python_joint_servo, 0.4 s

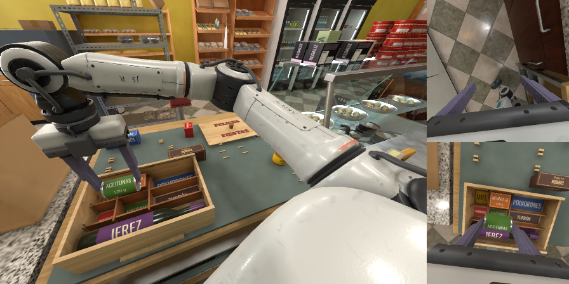R joints 101 12 -84 81 -81 100 91, 468 -14 174, 0 0 -100, -35 -94 0, 80. L joints 116 118 -100 132 -90 108 -104, 217 466 93, 0 0 -100, 87 -50 0, 128. Torso joints 374. Base. Head -40 38. Camera 136 -55 475, 60 -51 -62, -64 -77 0
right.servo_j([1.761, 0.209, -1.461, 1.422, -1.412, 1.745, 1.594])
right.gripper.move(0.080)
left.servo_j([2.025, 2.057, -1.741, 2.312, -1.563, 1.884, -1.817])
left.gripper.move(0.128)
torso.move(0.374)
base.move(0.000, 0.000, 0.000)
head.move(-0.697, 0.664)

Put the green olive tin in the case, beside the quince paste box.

right.servo_j([1.725, 0.217, -1.482, 1.450, -1.439, 1.710, 1.596])
right.gripper.move(0.074)
